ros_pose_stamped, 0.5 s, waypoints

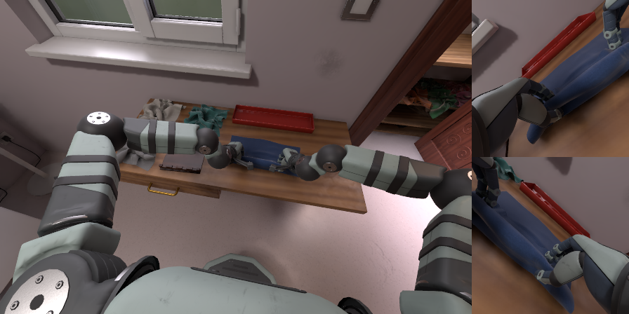R 521 -90 823, 7 21 -97, 100 0 8, 19, tips 13 17 104, 17 43 104, 4 54 106, -11 64 102. L 520 65 822, 9 -21 -97, -100 -1 -9, 18, tips 14 -26 103, 18 -53 104, 3 -61 105, -11 -57 102. Base. Head 10 55. Camera 122 13 1409, 56 10 -82, 17 -98 0
right_pose: {position: {x: 0.5207, y: -0.0895, z: 0.8229}, orientation: {x: -0.701, y: -0.705, z: -0.102, w: 0.048}}
right_gripper: {position: 0.0190}
right_thumb: {thumb_x: 0.0132, thumb_y: 0.0167, thumb_z: 0.1043}
right_index: {index_x: 0.0173, index_y: 0.0426, index_z: 0.1040}
right_middle: {middle_x: 0.0036, middle_y: 0.0539, middle_z: 0.1061}
right_ring: {ring_x: -0.0106, ring_y: 0.0643, ring_z: 0.1019}
left_pose: {position: {x: 0.5197, y: 0.0646, z: 0.8222}, orientation: {x: 0.703, y: -0.702, z: 0.106, w: 0.040}}
left_gripper: {position: 0.0184}
left_thumb: {thumb_x: 0.0136, thumb_y: -0.0258, thumb_z: 0.1034}
left_index: {index_x: 0.0182, index_y: -0.0528, index_z: 0.1044}
left_middle: {middle_x: 0.0031, middle_y: -0.0608, middle_z: 0.1052}
left_ring: {ring_x: -0.0106, ring_y: -0.0572, ring_z: 0.1018}
base: {forward: 0.0000, left: 0.0000, turn_left: 0.000}
head: {pan: 0.175, tilt: 0.961}

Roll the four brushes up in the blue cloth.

right_pose: {position: {x: 0.5181, y: -0.0902, z: 0.8140}, orientation: {x: -0.701, y: -0.705, z: -0.095, w: 0.053}}
right_gripper: {position: 0.0038}
right_thumb: {thumb_x: 0.0132, thumb_y: 0.0234, thumb_z: 0.1033}
right_index: {index_x: 0.0172, index_y: 0.0408, index_z: 0.1040}
right_middle: {middle_x: 0.0035, middle_y: 0.0432, middle_z: 0.1043}
right_ring: {ring_x: -0.0106, ring_y: 0.0630, ring_z: 0.1019}
left_pose: {position: {x: 0.5170, y: 0.0655, z: 0.8133}, orientation: {x: 0.703, y: -0.703, z: 0.098, w: 0.045}}
left_gripper: {position: 0.0031}
left_thumb: {thumb_x: 0.0127, thumb_y: -0.0278, thumb_z: 0.1032}
left_index: {index_x: 0.0170, index_y: -0.0526, index_z: 0.1044}
left_middle: {middle_x: 0.0032, middle_y: -0.0545, middle_z: 0.1037}
left_ring: {ring_x: -0.0106, ring_y: -0.0571, ring_z: 0.1014}
base: {forward: -0.0001, left: 0.0000, turn_left: 0.000}
